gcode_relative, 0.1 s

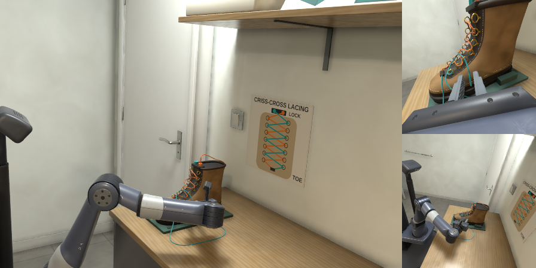R 542 -75 87, 28 93 -24, 96 -26 13, 22. Base. Camera -205 -1167 642, 56 80 -21, 83 -56 6

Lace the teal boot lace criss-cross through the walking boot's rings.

G91 G1 X0.5 Y1.2 Z1.5 A0.5 B0.0 C1.0 S22.3
